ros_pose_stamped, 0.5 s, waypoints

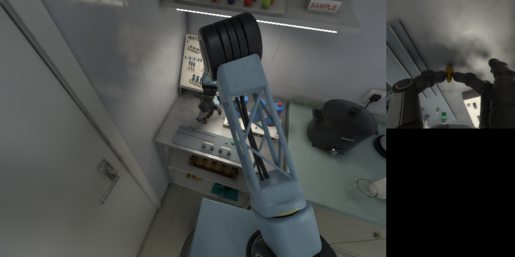R 689 317 847, -2 1 -100, 88 -47 -2, 14, tips 0 -22 159, 30 95 176, 0 15 160, -30 95 176. Base. Camera 11 222 1673, 57 15 -81, 25 -97 0
pose: {position: {x: 0.6893, y: 0.3167, z: 0.8467}, orientation: {x: -0.857, y: -0.516, z: 0.004, w: 0.009}}
gripper: {position: 0.0137}
thumb: {thumb_x: 0.0000, thumb_y: -0.0219, thumb_z: 0.1587}
index: {index_x: 0.0303, index_y: 0.0949, index_z: 0.1765}
middle: {middle_x: 0.0000, middle_y: 0.0151, middle_z: 0.1604}
ring: {ring_x: -0.0303, ring_y: 0.0950, ring_z: 0.1762}
base: {forward: 0.0000, left: 0.0000, turn_left: 0.000}

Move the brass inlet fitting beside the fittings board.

pose: {position: {x: 0.6890, y: 0.3163, z: 0.8424}, orientation: {x: -0.857, y: -0.516, z: 0.004, w: 0.009}}
gripper: {position: 0.0163}
thumb: {thumb_x: 0.0000, thumb_y: -0.0230, thumb_z: 0.1585}
index: {index_x: 0.0303, index_y: 0.0948, index_z: 0.1766}
middle: {middle_x: 0.0000, middle_y: 0.0161, middle_z: 0.1602}
ring: {ring_x: -0.0303, ring_y: 0.0955, ring_z: 0.1754}
base: {forward: 0.0005, left: 0.0000, turn_left: 0.000}
